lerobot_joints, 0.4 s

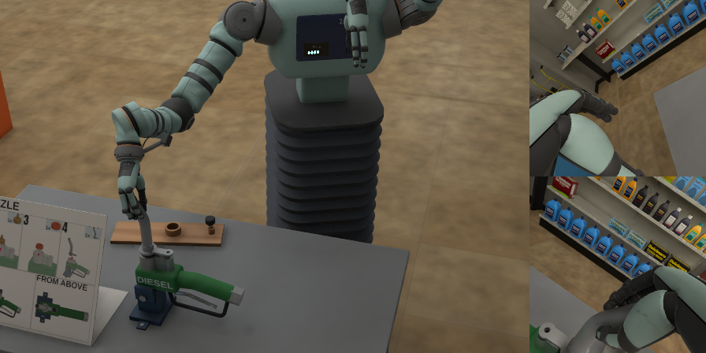R joints 33 40 23 77 61 -92 38, 565 -513 290, 18 21 -96, 91 -41 8, 16, tips 13 23 104, 20 51 105, 5 53 105. L joints 137 41 -92 93 128 -93 107, 444 -23 583, 0 0 -100, -100 0 0, 81, tips 13 10 103, 18 -89 104, 3 -90 105. Torso joints 326. Base. Camera 1943 -380 1262, -83 9 -55, 11 99 -1
{"right_j1.pos": 32.5, "right_j2.pos": 39.6, "right_j3.pos": 22.7, "right_j4.pos": 77.3, "right_j5.pos": 61.2, "right_j6.pos": -92.0, "right_j7.pos": 38.1, "right_grip.pos": 20, "right_thumb_x.pos": 12.6, "right_thumb_y.pos": 23.1, "right_thumb_z.pos": 104.4, "right_index_x.pos": 20.4, "right_index_y.pos": 50.5, "right_index_z.pos": 105.4, "right_middle_x.pos": 5.2, "right_middle_y.pos": 53.0, "right_middle_z.pos": 105.4, "left_j1.pos": 137.0, "left_j2.pos": 41.5, "left_j3.pos": -92.1, "left_j4.pos": 92.9, "left_j5.pos": 128.0, "left_j6.pos": -92.9, "left_j7.pos": 107.0, "left_grip.pos": 100, "left_thumb_x.pos": 12.7, "left_thumb_y.pos": 10.3, "left_thumb_z.pos": 103.3, "left_index_x.pos": 17.8, "left_index_y.pos": -89.0, "left_index_z.pos": 104.3, "left_middle_x.pos": 3.4, "left_middle_y.pos": -89.5, "left_middle_z.pos": 105.2, "t1.pos": 326.3, "forward.pos": 0.0, "left.pos": 0.0, "turn_left.pos": 0.0}

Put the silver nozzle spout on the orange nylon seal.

{"right_j1.pos": 31.9, "right_j2.pos": 38.8, "right_j3.pos": 22.3, "right_j4.pos": 74.9, "right_j5.pos": 59.7, "right_j6.pos": -88.1, "right_j7.pos": 35.5, "right_grip.pos": 2, "right_thumb_x.pos": 14.4, "right_thumb_y.pos": 39.8, "right_thumb_z.pos": 99.4, "right_index_x.pos": 19.2, "right_index_y.pos": 42.8, "right_index_z.pos": 103.1, "right_middle_x.pos": 5.0, "right_middle_y.pos": 45.3, "right_middle_z.pos": 102.4, "left_j1.pos": 136.8, "left_j2.pos": 41.0, "left_j3.pos": -92.1, "left_j4.pos": 92.1, "left_j5.pos": 128.0, "left_j6.pos": -92.9, "left_j7.pos": 106.7, "left_grip.pos": 100, "left_thumb_x.pos": 12.7, "left_thumb_y.pos": 10.3, "left_thumb_z.pos": 103.3, "left_index_x.pos": 17.8, "left_index_y.pos": -89.0, "left_index_z.pos": 104.3, "left_middle_x.pos": 3.4, "left_middle_y.pos": -89.5, "left_middle_z.pos": 105.2, "t1.pos": 326.0, "forward.pos": 0.0, "left.pos": 0.1, "turn_left.pos": 0.0}
